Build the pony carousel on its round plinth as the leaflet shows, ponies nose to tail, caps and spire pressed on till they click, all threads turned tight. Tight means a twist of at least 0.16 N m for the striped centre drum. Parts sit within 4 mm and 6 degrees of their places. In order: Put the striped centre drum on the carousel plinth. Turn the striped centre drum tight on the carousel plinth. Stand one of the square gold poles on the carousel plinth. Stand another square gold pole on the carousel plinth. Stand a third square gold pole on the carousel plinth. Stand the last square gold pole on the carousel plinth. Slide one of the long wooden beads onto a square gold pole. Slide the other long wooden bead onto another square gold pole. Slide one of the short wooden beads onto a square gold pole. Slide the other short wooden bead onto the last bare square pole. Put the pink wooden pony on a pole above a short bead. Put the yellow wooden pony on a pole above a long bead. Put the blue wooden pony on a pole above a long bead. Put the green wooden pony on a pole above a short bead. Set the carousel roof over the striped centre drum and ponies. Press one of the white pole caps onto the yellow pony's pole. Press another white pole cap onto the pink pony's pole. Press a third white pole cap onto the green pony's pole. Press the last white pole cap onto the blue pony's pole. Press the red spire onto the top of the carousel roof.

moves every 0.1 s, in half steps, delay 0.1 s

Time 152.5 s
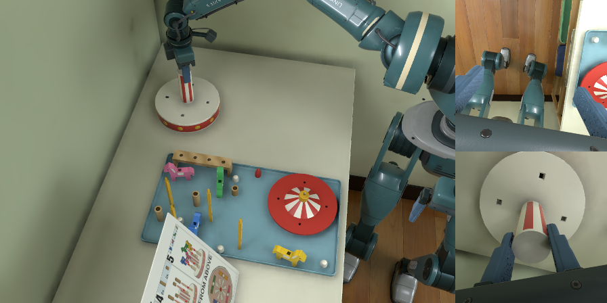C555 R468735484501600499529498404039e535647480 L605703347500600501409500541110e672654315

R501500498500500500510
hold
hold
hold
R499500502500498500500
R497498501504482502500
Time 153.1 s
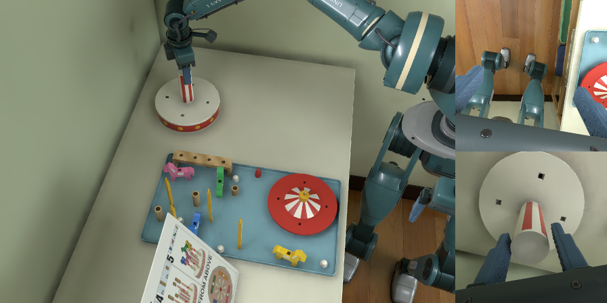C555 R468735483501600499529498404049e535647480 L605703347500600501409500541110e672654315

R497498501504454502500
R498500499500424500500
R500502500499400497500
R500500500499388497500e508514515
R500500500501386498500
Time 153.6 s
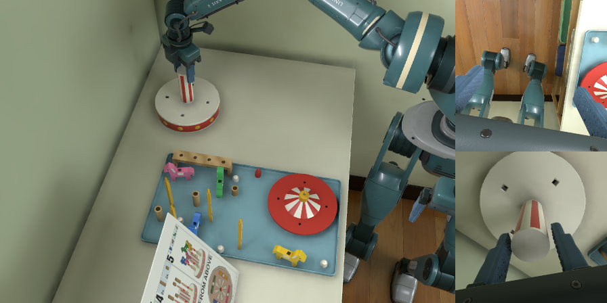C555 R468735484500600500573500431049e536648482 L605703347500600501409500541110e672654315

R502500501502384496500
R500500500502384496500
R498500499499382497500e505516512
R500502500499382497500
R502500501500384496500
